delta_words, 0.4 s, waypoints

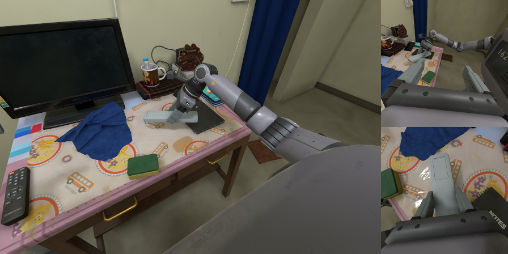R -73 394 503, -59 81 1, 0 -1 100, 51. L -280 168 143, 81 19 56, 57 -2 -82, 94. Camera 470, 0 67 74, 100 0 0

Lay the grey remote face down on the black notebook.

R right 74 down 1 away 64 cw 27 close 10 L right 0
